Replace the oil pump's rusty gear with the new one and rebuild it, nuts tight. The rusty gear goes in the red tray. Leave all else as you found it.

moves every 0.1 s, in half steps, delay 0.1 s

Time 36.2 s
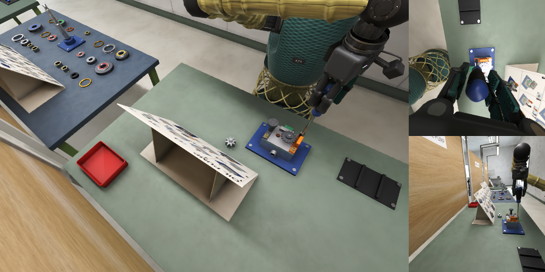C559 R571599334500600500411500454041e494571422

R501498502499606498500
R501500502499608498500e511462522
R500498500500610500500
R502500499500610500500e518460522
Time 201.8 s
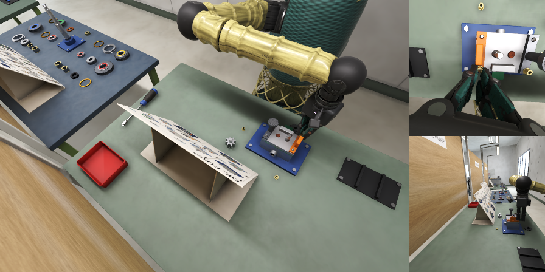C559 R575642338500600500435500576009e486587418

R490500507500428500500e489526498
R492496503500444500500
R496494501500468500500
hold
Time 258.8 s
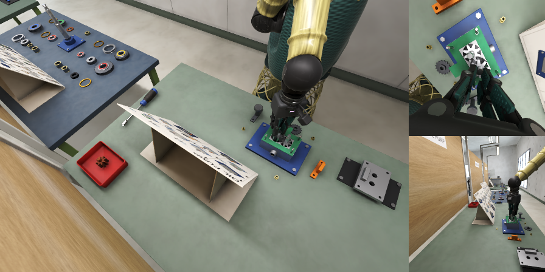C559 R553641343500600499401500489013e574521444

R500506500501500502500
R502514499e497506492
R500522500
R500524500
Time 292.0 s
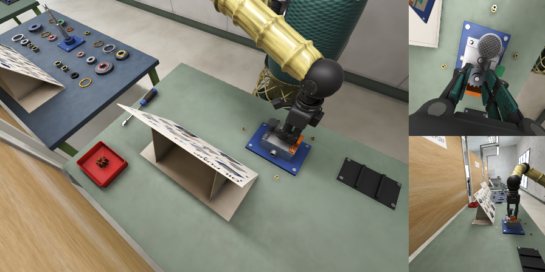C559 R560639333500600499563501577032e497558433

hold
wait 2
R498482494500506500500
R495464484500518500500
R486466461500546500500e525488487
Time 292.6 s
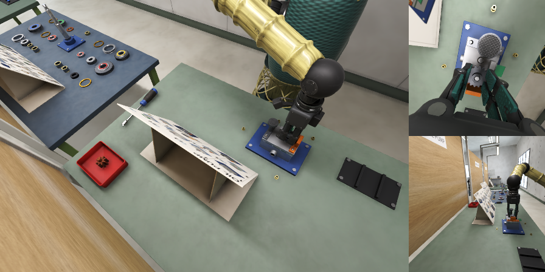C559 R560638333500600499565501576032e497557433

R478484439502572499500e536494471
R471508425502584499500e545498463
R471524425500586500487e548504458
R472538427498586501500e545512453
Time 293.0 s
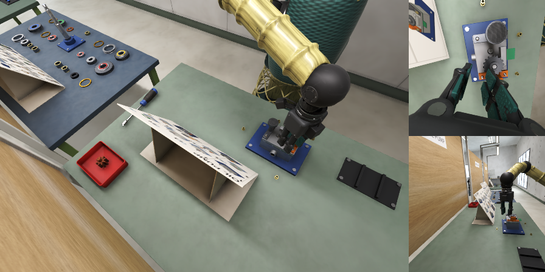C559 R556634321500600500592500539032e505556428

R471552429498584501500e541520451
R475568439498572501500e535526453
R482576451498558501500e526532457
R488570469498536501500
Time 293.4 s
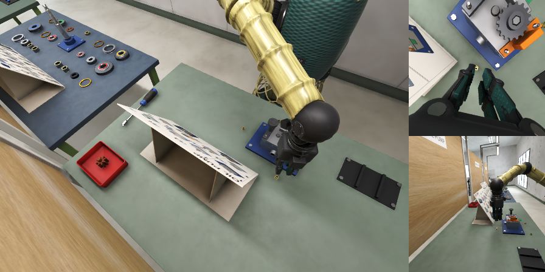C559 R550645306500600500598500479019e514560418

R493554487498516501500
R499530498
hold
hold
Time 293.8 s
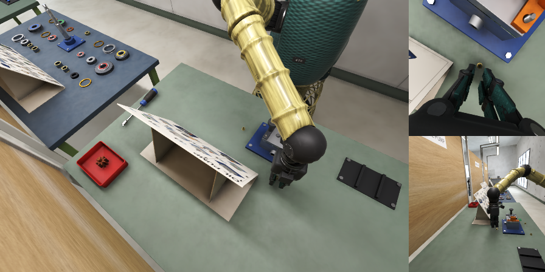C559 R548656302500600500593500463019e516565413

hold
R502514499499502498500
R500528497
R500532497500502500500
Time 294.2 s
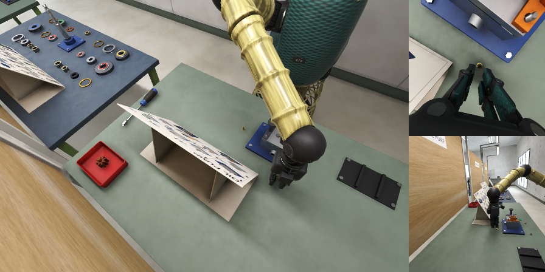C559 R548657302500600499593500462019e516565413

R502528499500502500500
R501516502
R498506501
hold
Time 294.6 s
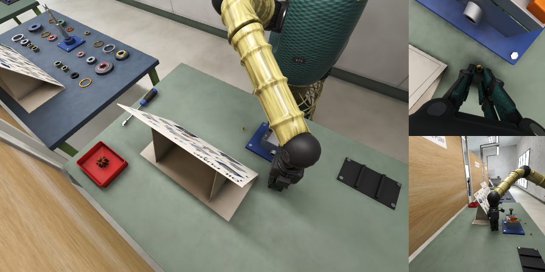C559 R548663302500600499592500461019e516567411

R500500500500500500481
hold
hold
hold
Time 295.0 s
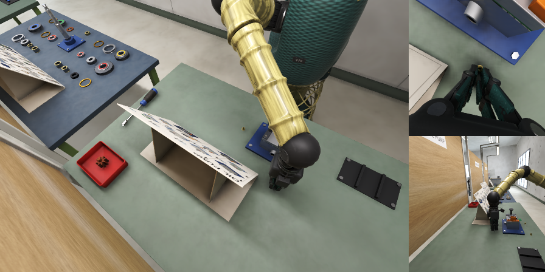C559 R548663302500600499592499461009e516567411

hold
hold
R501474502e496492508
R505444504500498500500e497480517
R513414515500492500500e502464526
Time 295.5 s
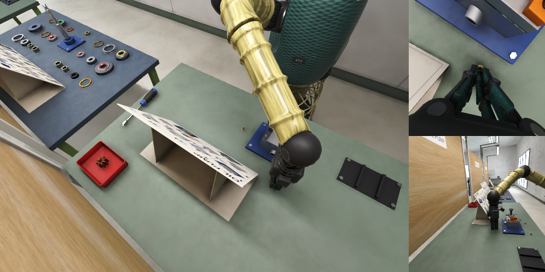C559 R548660302500600499592499461009e515567412

R525404528500486500500e503454535
R538412546500478500500e502448543
R551432560500472500500e497452544
R548462556500474500500e494466536
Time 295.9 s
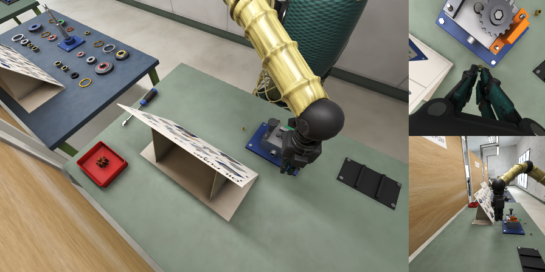C559 R554641310500600499596499473009e515557419

R538488546502480499500e492482523
R522502526502488499500
hold
hold
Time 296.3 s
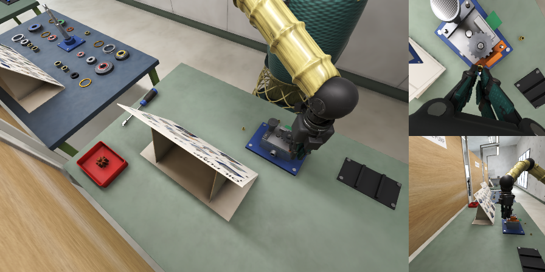C559 R561638318500600499599499486009e514552425

hold
R502510499503500500500
R502520499
R500520497503506500500
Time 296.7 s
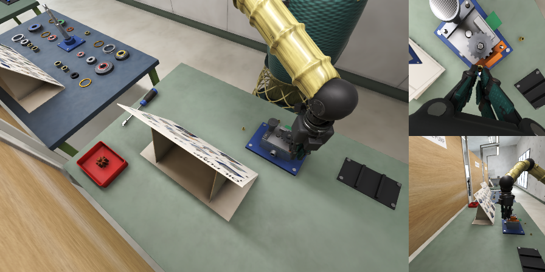C559 R561639318501600500599499486009e514552425

R497512500503514500500
R495506504500536500500
R491502504498556501500e514480509
R491502504501558502500
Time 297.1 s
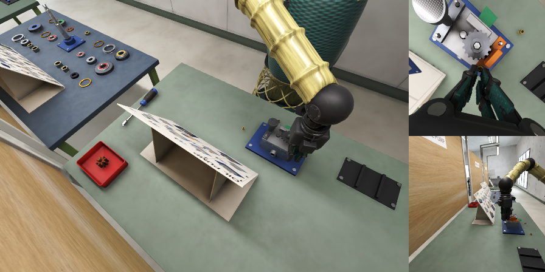C559 R560642318501600500594499467009e516551424

R494504505501548502500
R495504504500528500500
R498502501500510500500
hold
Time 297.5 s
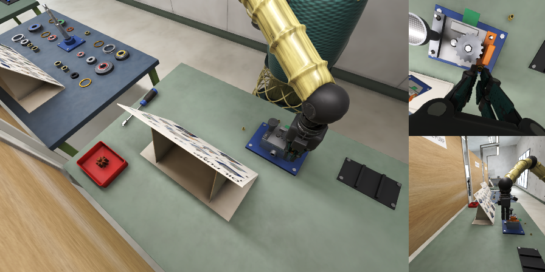C559 R559642318501600501581499441009e519548426

hold
R500498500
R500496500
R500494500
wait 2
R500494500500500500510
R500494500500500500509
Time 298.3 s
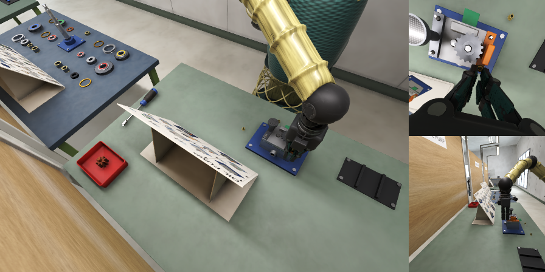C559 R559642318501600501581500441009e519548426

hold
R501500502
hold
hold
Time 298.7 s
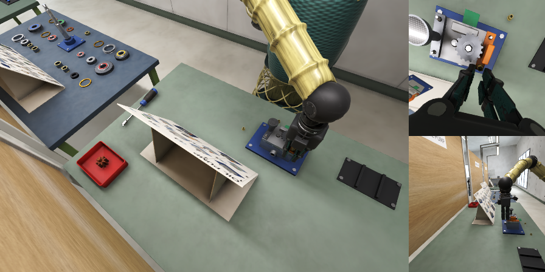C559 R559641318501600501581500441018e519547426

hold
hold
R496480505
R489458513500498500500e491486521
R473446532498494501500e473480542
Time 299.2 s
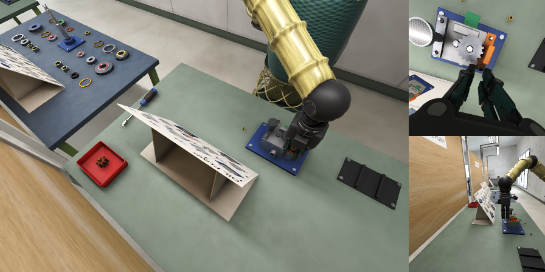C559 R558638319501600501581500441018e519547427

R455448550500490500500
R442458564500488500500
R437472570500486500500e444484573
R437484573501484502500e439492573
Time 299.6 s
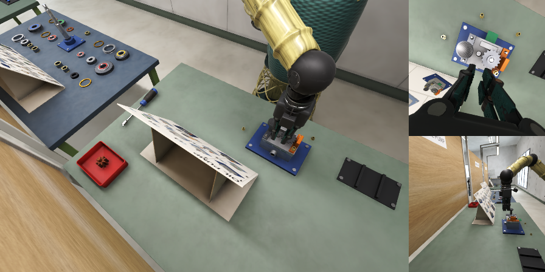C559 R548628330501600500585499448018e511542439

R434496572501484502500e441498572
R437516570501486502500e442504567
R441534565502488499500
R450558553502490499500
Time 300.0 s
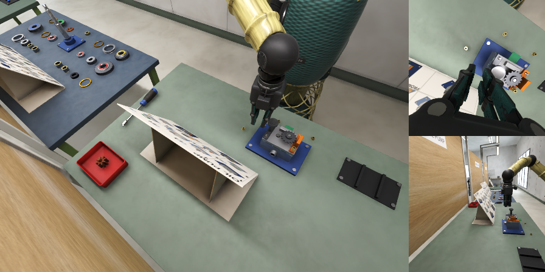C559 R534629346500600500590500457018e498541454

R463576541501492502500e461524521
R478588528501494502500
R486590518
R491576509500498500500
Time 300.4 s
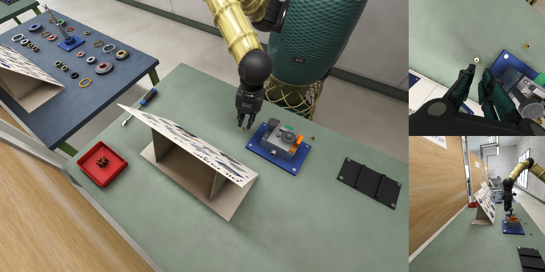C559 R527646354500600500593500462018e489546460

R498556504e490520483
R501528502
R500508500
hold
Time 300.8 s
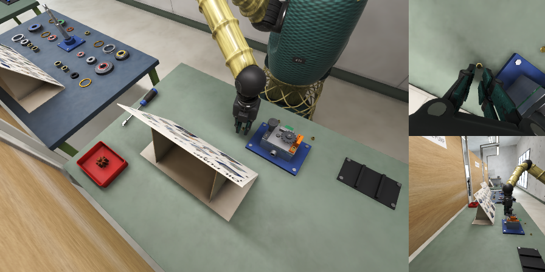C559 R526657354500600500593500463018e487550457

hold
R500514497500498500500
R500528497
R500534497
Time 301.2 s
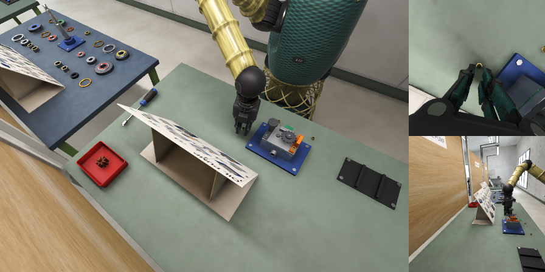C559 R526659354500600500593500464018e487550456

R502528499
R502514499
R500504500
hold
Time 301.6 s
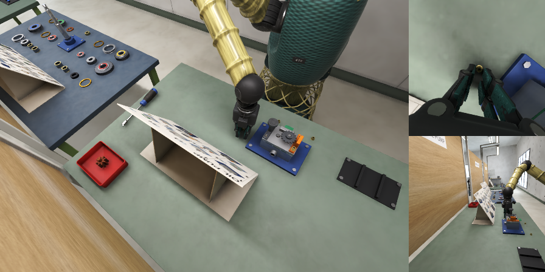C559 R526663354500600500593500464018e487551454

R500500500500498500482
hold
hold
hold
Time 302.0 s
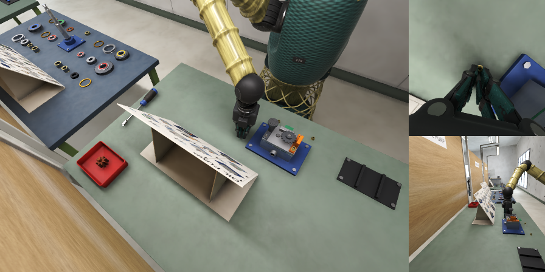C559 R526663354500600500593500465009e487551454

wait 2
R501480502e499496508
R501454502e500488517
R502426499e505480524
R504412495e510476525
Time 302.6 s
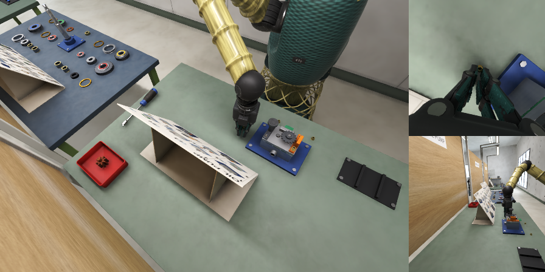C559 R526659354500600500593500464009e487550456

R511410485500502500500e519476513
R519412472e528476497
R531422458501504502500e537480476
R540432446
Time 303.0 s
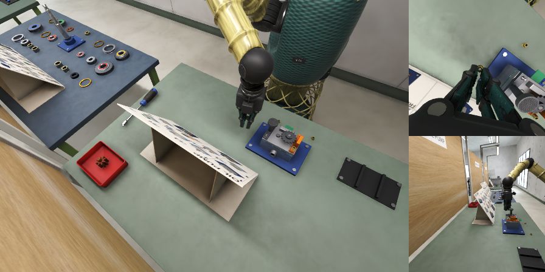C559 R528640351500600500593500464009e490545459

R546446434500504500500
R548462433500506500500
R541504444e535508445
R528540460
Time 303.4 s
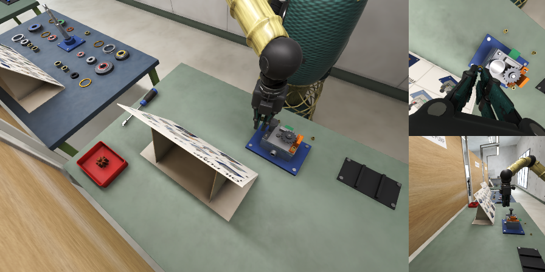C559 R537627338500600501592500460009e501542449

R512556479499502498500
R504550495
R501528502
R501510502
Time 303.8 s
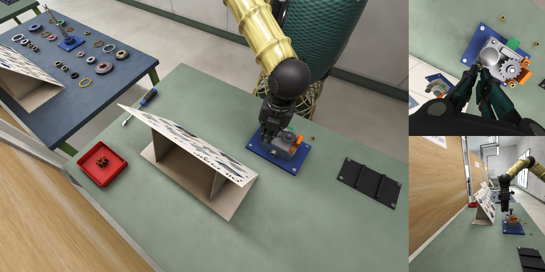C559 R541637332500600501591500459009e504545441

hold
R500500500
hold
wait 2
R498500501
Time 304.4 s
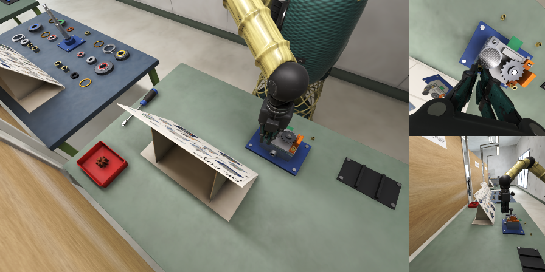C559 R541638333500600500591500459009e503546441

hold
hold
hold
R502508499
R502516499498500501500
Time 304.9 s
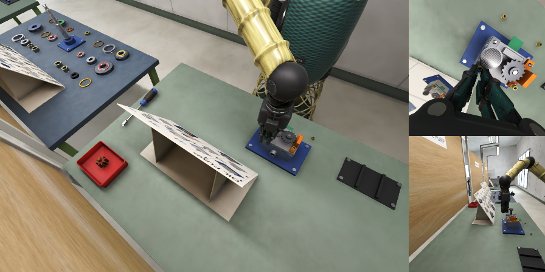C559 R541638333500600500591500459009e503546441

R500518500498506501500e498504497
R500512503500516500500e499500498
R496506505500536500500e512488503
R495502506500556500500
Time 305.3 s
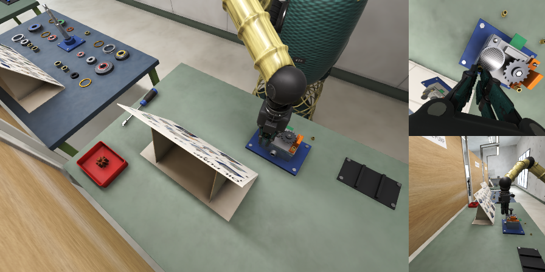C559 R541641333500600500589500454009e503546441

R494500509501558502500
R496500508501548502500e524480505
R499500506500528500500e511490502
hold
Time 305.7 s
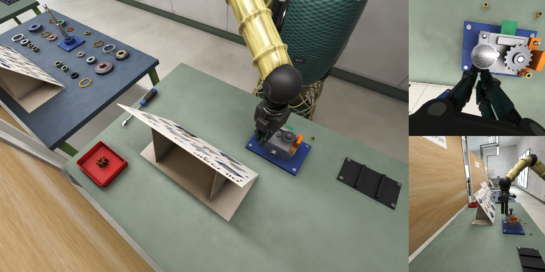C559 R539641334499600500565500424009e508541442

hold
hold
R503498500
R503494500
hold
